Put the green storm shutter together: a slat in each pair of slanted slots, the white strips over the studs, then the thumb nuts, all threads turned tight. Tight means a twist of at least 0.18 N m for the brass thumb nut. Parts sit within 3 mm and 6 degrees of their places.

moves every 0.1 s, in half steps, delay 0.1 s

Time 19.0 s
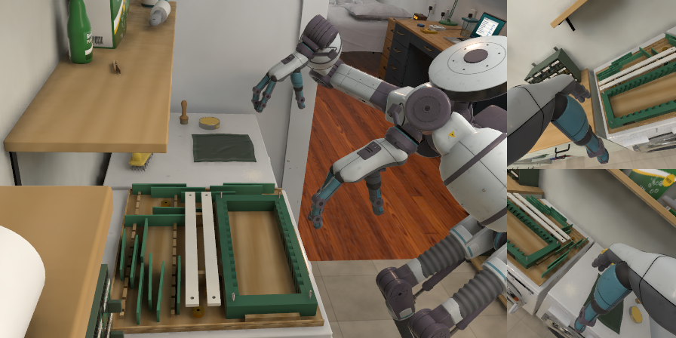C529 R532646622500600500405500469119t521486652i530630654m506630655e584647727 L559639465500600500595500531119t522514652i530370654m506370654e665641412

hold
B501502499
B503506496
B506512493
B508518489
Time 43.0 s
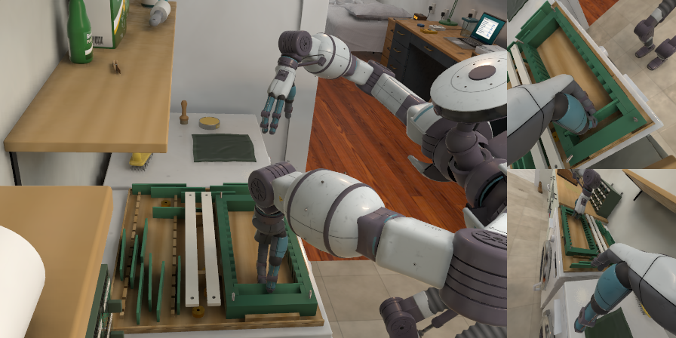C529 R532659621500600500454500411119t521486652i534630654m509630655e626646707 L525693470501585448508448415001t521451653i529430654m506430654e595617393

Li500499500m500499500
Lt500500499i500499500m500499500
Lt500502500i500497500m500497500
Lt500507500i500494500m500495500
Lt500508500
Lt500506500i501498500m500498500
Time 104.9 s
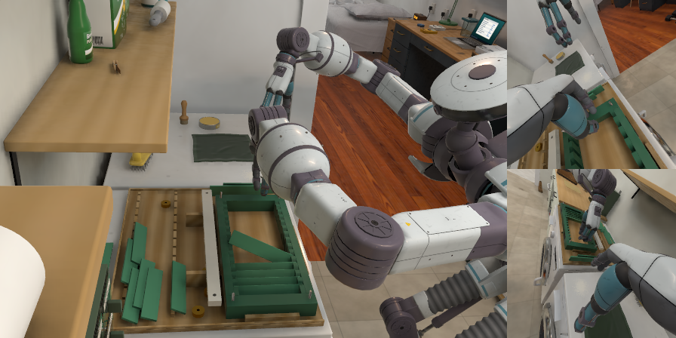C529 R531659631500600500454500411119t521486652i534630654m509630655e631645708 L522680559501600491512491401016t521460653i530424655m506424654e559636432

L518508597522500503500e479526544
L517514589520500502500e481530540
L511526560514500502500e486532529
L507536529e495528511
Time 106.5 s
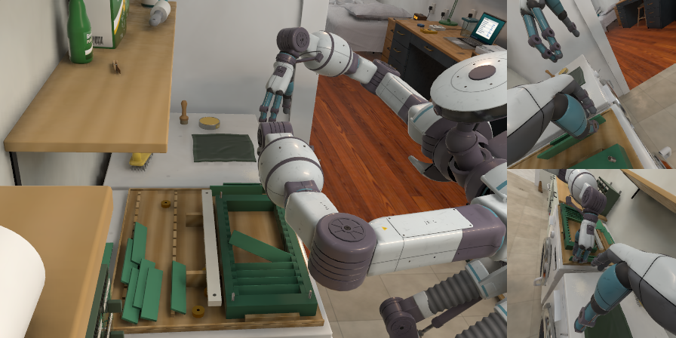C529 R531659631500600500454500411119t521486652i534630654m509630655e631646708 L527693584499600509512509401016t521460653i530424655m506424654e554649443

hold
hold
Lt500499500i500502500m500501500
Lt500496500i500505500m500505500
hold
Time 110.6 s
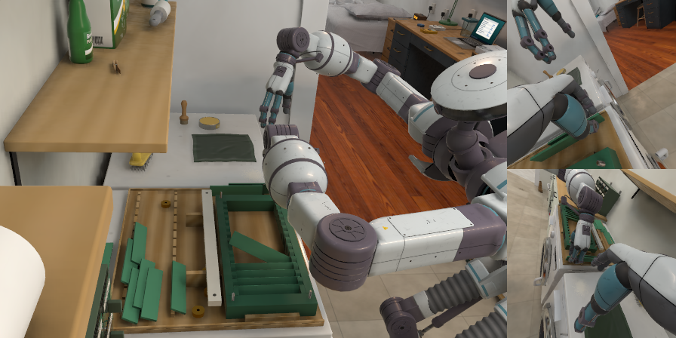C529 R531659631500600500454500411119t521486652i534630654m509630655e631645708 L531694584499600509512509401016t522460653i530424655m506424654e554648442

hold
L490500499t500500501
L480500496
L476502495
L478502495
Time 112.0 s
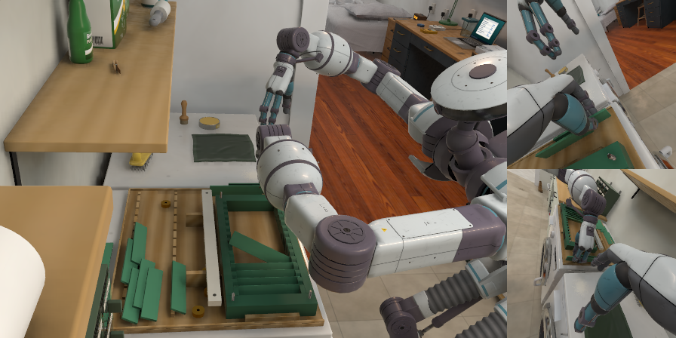C529 R531659631500600500454500411119t521486652i534630654m509630655e631645708 L526694584499600509512509401005t522454654i530428655m506428654e554649443

Lt500499500i500505500m500502500
Lt500494498i499503499m500501499
Lt501484494i499508496m500503497
Lt503475490i499513494m500506497
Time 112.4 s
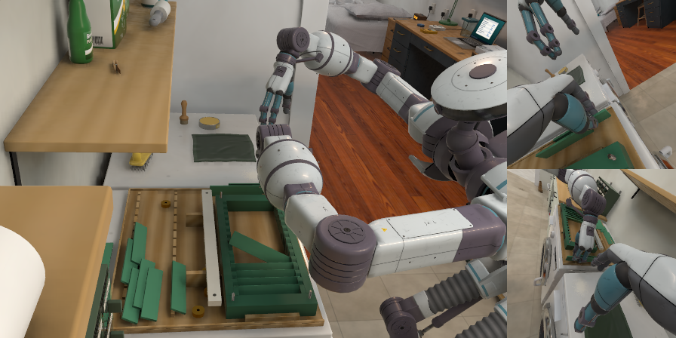C529 R531659631500600500454500411119t521486652i534630654m509630655e631645708 L526694583499600509512509401003t521453654i530431655m506430655e554649443

Lt503475489i500515493m500508496
Lt503476491
Lt503477491i499516494
L500486500
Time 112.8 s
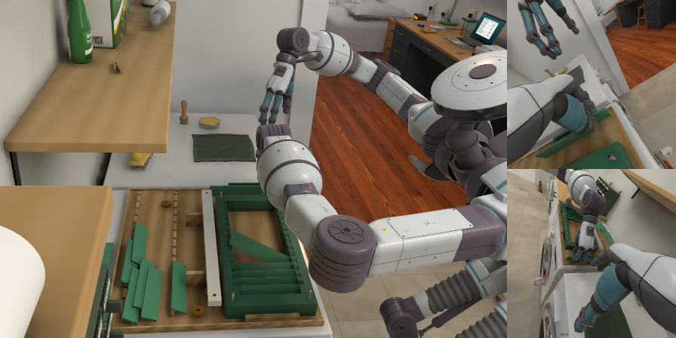C529 R531659631500600500454500411119t521486652i534630654m509630655e631645708 L526694583499600509512509401000t521451653i531431654m505430654e554649443

L500464500
L498438496498500500500e500462500
L500422486e502450498
L501430462492500499500e510450481
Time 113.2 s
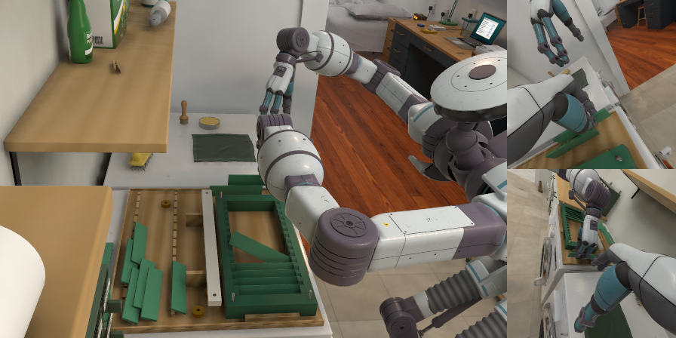C529 R531659631500600500454500411119t521486652i534630654m509630655e631645708 L526684583499600508512508401000t521451653i529431655m505430654e554645443

L502460430484500498500e518456464
L505486410478500497500
L504496404478500497500
L504498404478500497500e526474455
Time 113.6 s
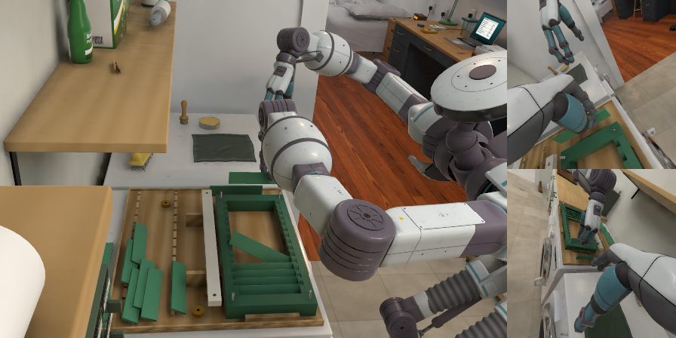C529 R531659631500600500454500411119t521486652i534630654m509630655e631645708 L526676567499600496512496401000t521451653i529431655m505430654e558636436

L504498404476500497500e528470455
L504496404476500497500e527472459
L504498404476500497500e527476461
L504500402476500497500e529478459
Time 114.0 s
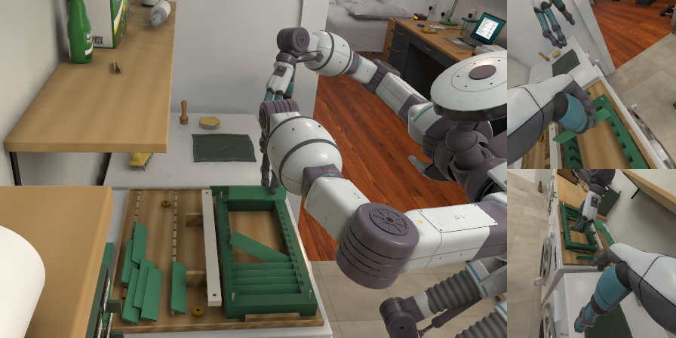C529 R531659631500600500454500411119t521486652i534630654m509630655e631645708 L527676545501598480512480403000t521451653i529431655m505430654e564631426

L504498402476500497500e529478461
L504498404476500497500e528480465
L503502408476500497500e528484465
L501512422478502497500e521490474
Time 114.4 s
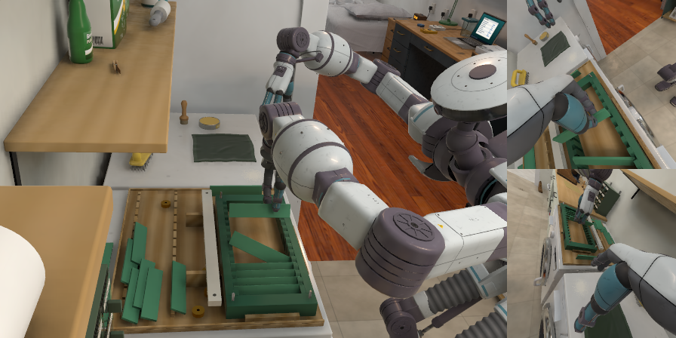C529 R531659631500600500454500411119t521486652i534630654m509630655e631645708 L528675523502593465511465407000t521451653i529431655m505430654e570627416

L503528444480502498500e512496485
L500536466484500500500
L500540482488500501500
L501532492490500499500
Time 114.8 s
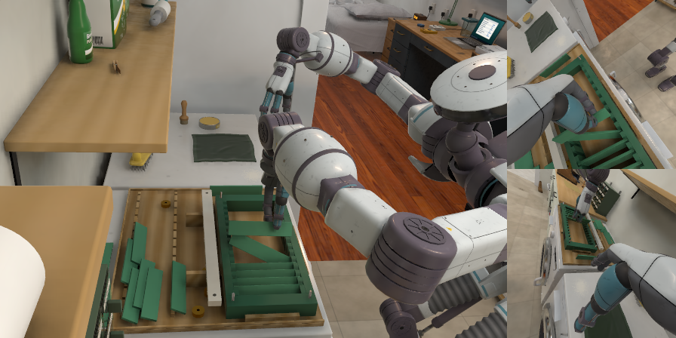C529 R531659631500600500454500411119t521486652i534630654m509630655e631645708 L529681512503588453511453412000t521451653i529430655m505430654e574626412

L500516498
L500504500t501477491i500517493m501506498
hold
hold
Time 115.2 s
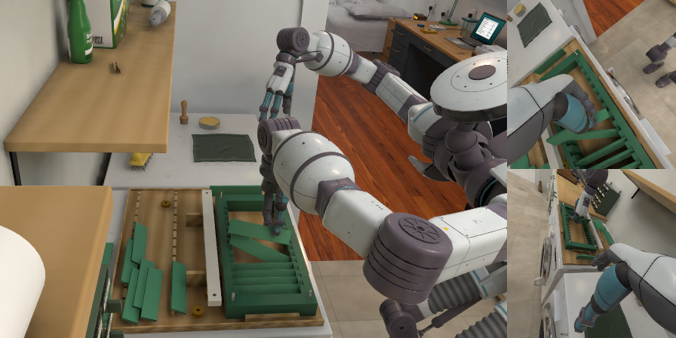C529 R531659631500600500454500411119t521486652i534630654m509630655e631646708 L529683511503587450510450414000t522451653i529430655m506431653e573627413

hold
L498498502501500494500
L498494504501498490500
L496500502504496482500
L495506495505496476500
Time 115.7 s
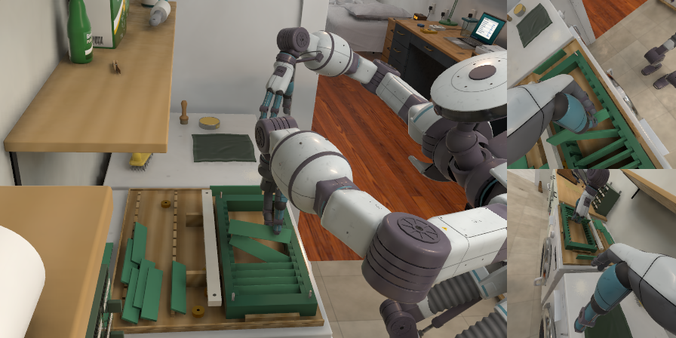C529 R531659631500600500454500411119t521486652i534630654m509630655e631646708 L529683511506587451509450414000t522451653i529430655m506431654e572627414

L495510491505498478500
L497508494504498484500
L498504498501498490500
Le500492502
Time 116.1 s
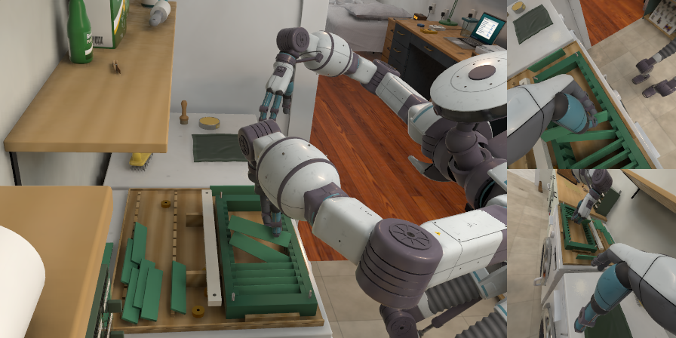C529 R531659631500600500454500411119t521486652i534630654m509630655e631646708 L528684510520587454504452412000t522451653i529430655m506431654e571631415

hold
hold
hold
hold
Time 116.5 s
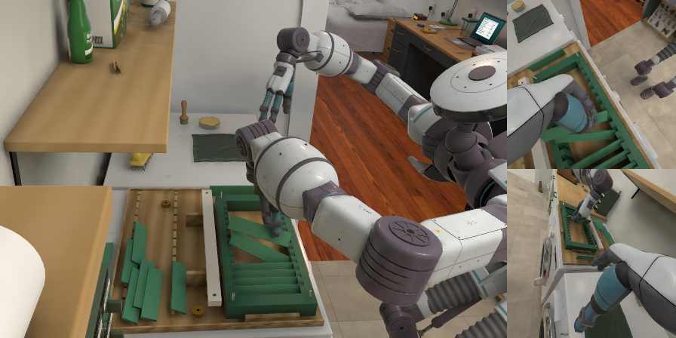C529 R531659631500600500454500411119t521486652i534630654m509630655e630646708 L528684510521586454504452412000t522451653i529430655m506431654e570630415

hold
L500498502500498496500
L497494506499496492500
L496498503500490486500
L494504499500486480500
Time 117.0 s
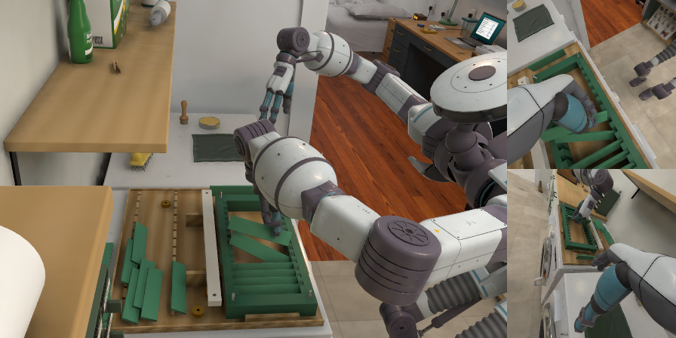C529 R531659631500600500454500411119t521486652i534630654m509630655e630646708 L528683511524586454504452412000t522451653i529430655m506431654e570630416

L495508493501486478500
L495508493501486478500
L497508496500488482500
L496506498499492488500
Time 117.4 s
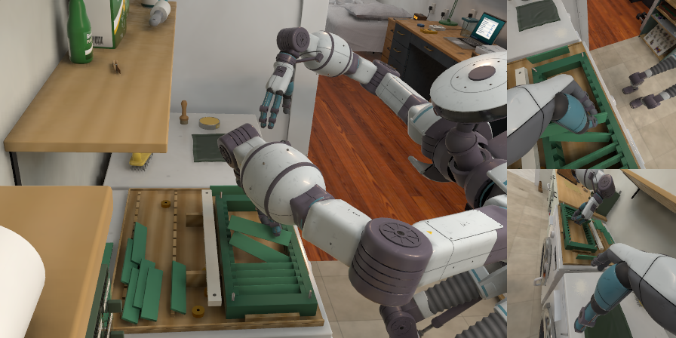C529 R531659631500600500454500411119t521486652i534630654m509630655e630646708 L528684510541581458506452413000t522451653i529430655m506431654e568633418

L498502498499496494500
Lt500477491
hold
hold
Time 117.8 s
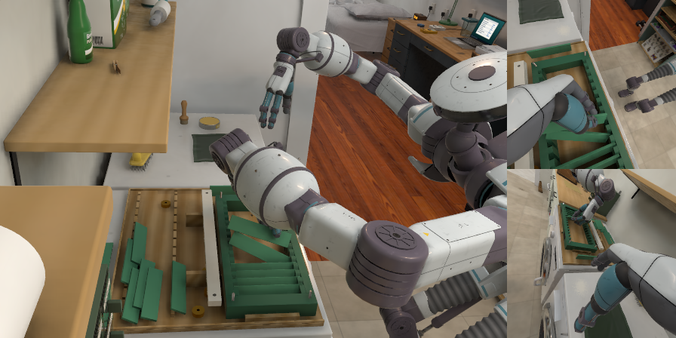C529 R531659631500600500454500411119t521486652i534630654m509630655e630646708 L528684510547578460506451413000t521451653i529430655m506431654e567635419

hold
L500498502500498496500
L497494506501494492500
L496498503500490486500
L496504498500486480500
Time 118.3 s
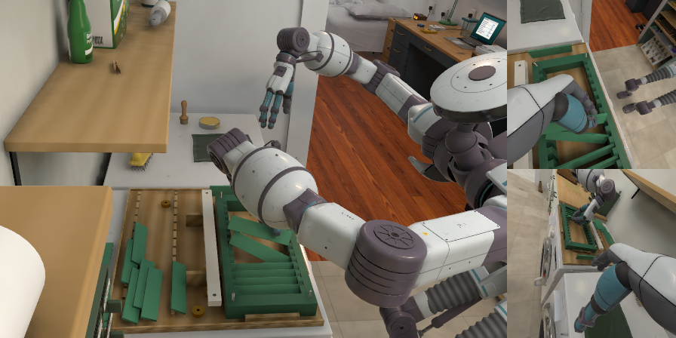C529 R531659631500600500454500411119t521486652i534630654m509630655e630646708 L528683511551577461507451413000t521451653i529430655m506431654e567635419

L497508494501484476500e493514507
L495510493501486476500
L497510496500488482500
L498506496499492488500
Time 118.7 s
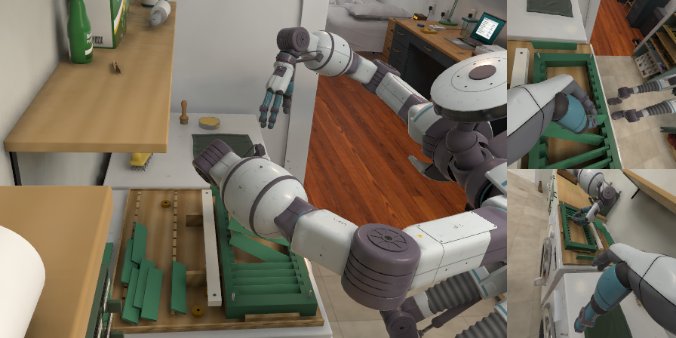C529 R531659631500600500454500411119t521486652i534630654m509630655e631645708 L527685510567567468508450414000t521451653i529430655m506431654e565638421

L500502498501496492500
hold
hold
hold
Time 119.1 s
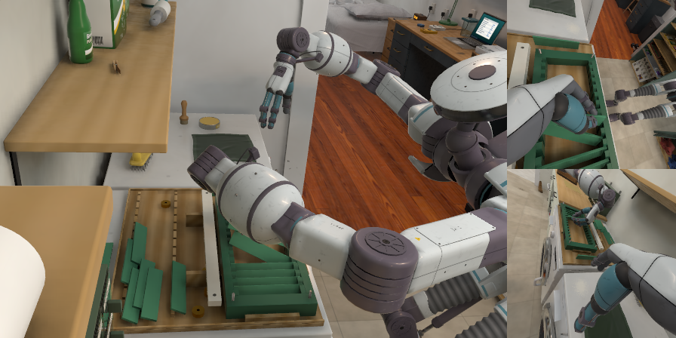C529 R531659631500600500454500411119t521486652i534630654m509630655e631645708 L528685510570564470508450414000t520451653i529430655m506431654e565640421

hold
L500498502498496496500
L498494504499494492500
L498498502500490486500
L496504498500486482500
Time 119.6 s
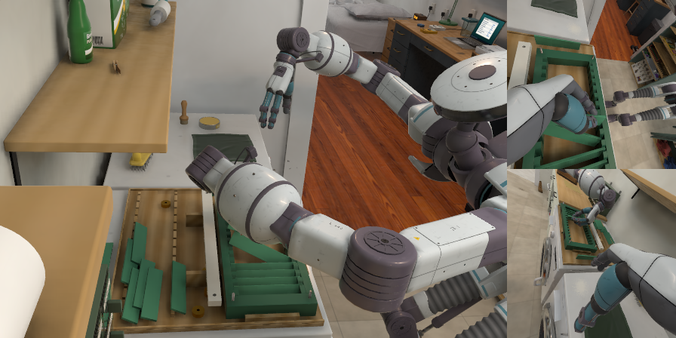C529 R531659631500600500454500411119t521486652i534630654m509630655e631645708 L527684511574561472509450414000t520451653i529430655m506431654e565640421

L497510494501484478500
L497510494499482478500t502478491i500518492e500514498
L499510494498486482500
L498508496499490488500
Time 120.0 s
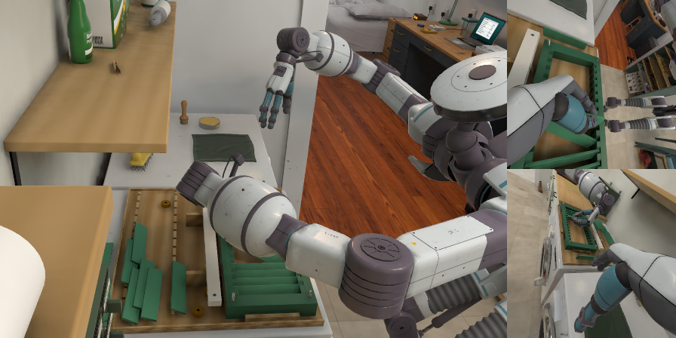C529 R531659631500600500454500411119t521486652i534630654m509630655e631645708 L527685510585549481511448416000t520451653i530431655m506431654e565643421

hold
L500506498500498496500
hold
hold
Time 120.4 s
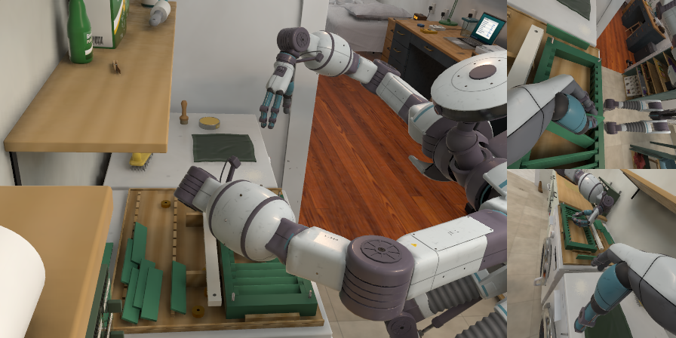C529 R531659631500600500454500411119t521486652i534630654m509630655e631645708 L527685510587546483512447416000t521452653i530431654m506431654e565644421

hold
L498502500501498494500
L498500502499496488500
L498506498498494480500
L499514492499492476500
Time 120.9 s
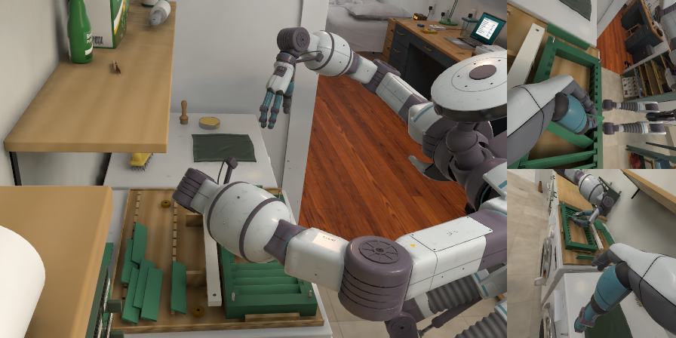C529 R531659631500600500454500411119t521486652i534630654m509630655e631645708 L527684510589542485511447416000t521452653i530431654m506431654e564645421

L499516492499492476500
L499514494500492482500
L500510496499496490500t502476491i499516493m500504498
L500508496
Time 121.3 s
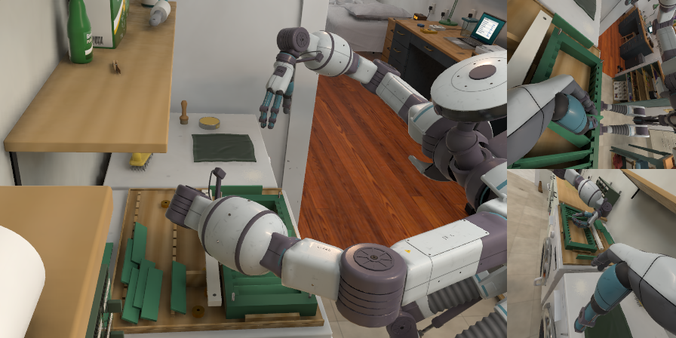C529 R531659631500600500454500411119t521486652i534630654m509630655e631645708 L527686509595529490508445417000t522453653i530432654m506432653e564650422

hold
hold
hold
L500492498
L500478498e505484495
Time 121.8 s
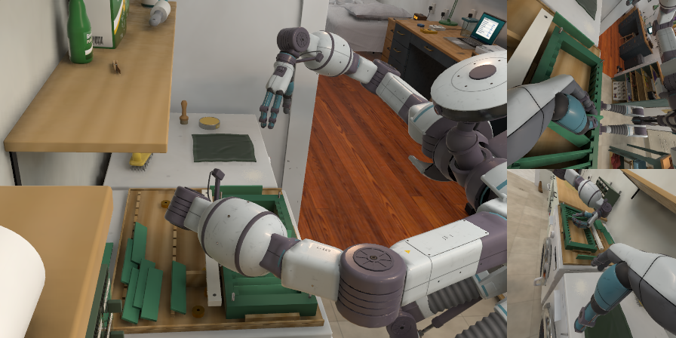C529 R531659631500600500454500411119t521486652i534630654m509630655e631645708 L527686509595528490507444417001t522453653i530432654m506432653e564650422

L500468500502500500500e502480496
L501468506504502500500e500484502
L504478515509504505500
L506488521517508510500
